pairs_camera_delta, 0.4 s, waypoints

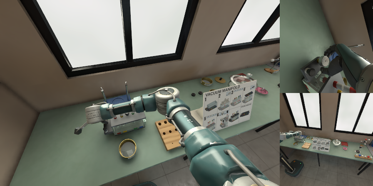R -228 168 665, 26 58 77, -68 -46 57, 45, tips 15 17 124, 24 76 125, 6 76 125, -10 40 61, -21 40 55. Base. Head -12 46. Camera 702, 0 -69 -72

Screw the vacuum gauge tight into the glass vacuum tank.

position x=+0 y=-1 z=-1 rotation rx=-0.1 ry=-20.2 rz=-19.9 grip=-9 thumb thumb_x=+1 thumb_y=+8 thumb_z=+0 index index_x=+0 index_y=-3 index_z=+0 middle middle_x=+0 middle_y=-2 middle_z=+0 ring ring_x=+0 ring_y=+0 ring_z=+4 little little_x=+0 little_y=-1 little_z=+4 | base forward=+0 left=+0 turn_left=+0.0 | head pan=+0.2 tilt=-0.1
